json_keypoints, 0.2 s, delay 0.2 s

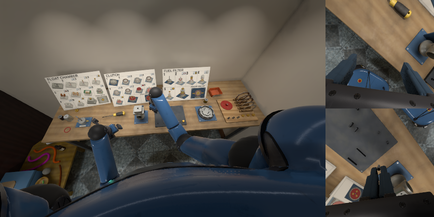R 528 -53 163, 9 3 -100, -76 64 -5, 7. L 418 250 174, 37 4 -93, 40 -91 12, 94. Base. Camera 98 -15 864, 53 -11 -84, -21 -98 0
{"right": {"points": [518.0, -56.8, 282.6, 539.0, -62.3, 163.8, 518.0, -44.6, 162.5]}, "left": {"points": [373.3, 245.2, 285.5, 440.9, 198.0, 181.3, 394.8, 301.3, 167.0]}, "base": [0.0, 0.0, 0.000]}

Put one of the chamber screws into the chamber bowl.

{"right": {"points": [546.8, 25.4, 316.8, 564.1, 25.0, 197.6, 546.4, 34.3, 196.7]}, "left": {"points": [373.4, 245.4, 285.4, 440.9, 198.2, 181.2, 394.9, 301.5, 166.9]}, "base": [0.0, 0.0, -0.001]}
